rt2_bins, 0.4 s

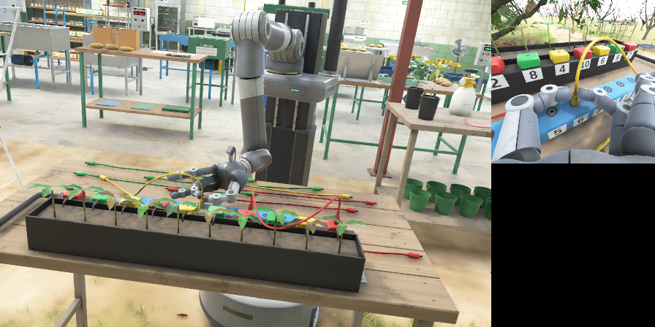R 695 24 70, 97 -16 -21, -16 -99 0, 7, tips 0 -14 158, 30 114 166, 0 16 159, -30 112 167. Base. Camera 1640 535 572, -87 -36 -34, -41 91 9

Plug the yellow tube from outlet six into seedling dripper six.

0 98 128 143 127 130 128 213 128 127 127 128 130 126 128 129 128 128 132 125 128 128 128
